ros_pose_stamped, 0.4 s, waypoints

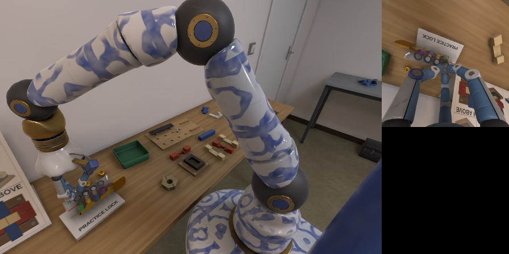R 402 343 118, -1 -1 -100, -5 100 -1, 7, tips 0 -12 146, 9 5 146, -10 5 147. Base. Camera -22 335 529, 63 -56 -54, -64 -77 5
pose: {position: {x: 0.4022, y: 0.3432, z: 0.1177}, orientation: {x: 0.026, y: -1.000, z: 0.004, w: 0.004}}
gripper: {position: 0.0068}
thumb: {thumb_x: 0.0000, thumb_y: -0.0122, thumb_z: 0.1464}
index: {index_x: 0.0094, index_y: 0.0053, index_z: 0.1465}
middle: {middle_x: -0.0100, middle_y: 0.0051, middle_z: 0.1467}
base: {forward: 0.0000, left: 0.0000, turn_left: 0.000}

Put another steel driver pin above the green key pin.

pose: {position: {x: 0.4020, y: 0.3433, z: 0.0999}, orientation: {x: 0.022, y: -1.000, z: -0.001, w: 0.004}}
gripper: {position: 0.0000}
thumb: {thumb_x: 0.0000, thumb_y: -0.0030, thumb_z: 0.1419}
index: {index_x: -0.0033, index_y: -0.0002, index_z: 0.1395}
middle: {middle_x: 0.0023, middle_y: -0.0026, middle_z: 0.1388}
base: {forward: -0.0001, left: 0.0001, turn_left: 0.000}
